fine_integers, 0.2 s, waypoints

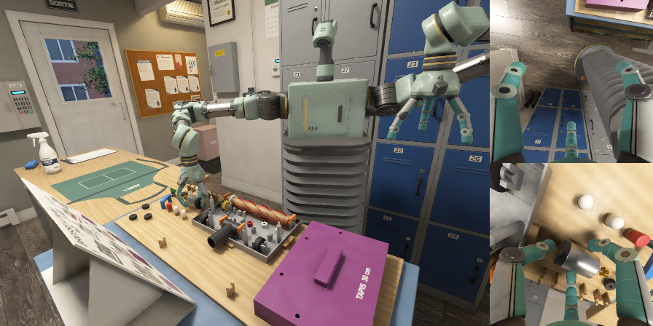R 333 -461 38, 0 0 -100, -42 -91 0, 58, tips 0 -37 146, 32 19 147, -32 18 147. L 343 224 288, 0 0 -100, 21 -98 0, 142, tips 0 82 147, 71 -41 147, -71 -41 147. Base. Camera 1006 -72 445, -91 -25 -34, -24 97 -7
33274,-46114,3789,-30662,6747,40,5801,0,-3708,14627,3201,1874,14695,-3193,1838,14659,34334,22359,28753,-31221,-3328,-26,14210,0,8201,14657,7110,-4105,14652,-7110,-4103,14653,0,0,0

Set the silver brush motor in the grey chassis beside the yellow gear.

33278,-46123,3789,-30662,6744,35,4866,0,-3361,14627,2752,1576,14695,-2795,1639,14659,34350,22369,28747,-31222,-3327,-24,14210,0,8202,14656,7110,-4105,14652,-7110,-4103,14653,-3,8,4
